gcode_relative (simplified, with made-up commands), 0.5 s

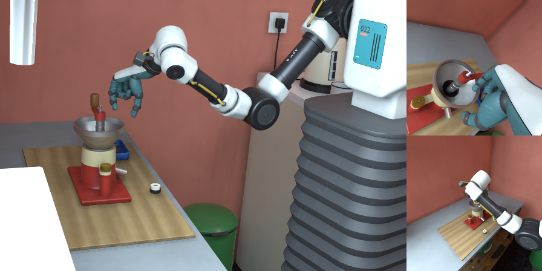R 536 -372 236, 3 -7 -100, 42 -90 8, 27, tips 15 17 125, 15 76 125, 6 43 74, -10 40 65, -21 39 59. Base. Camera 1273 969 714, -56 -76 -33, -82 57 8

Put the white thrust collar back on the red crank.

G91 G1 X-27.0 Y23.5 Z-18.1 A1.8 B0.8 C20.6 S16.4
M100 (thumb) -0.3 4.9 -0.6
M100 (index) 0.4 -4.0 -0.5
M100 (ring) 0.1 -0.2 0.0
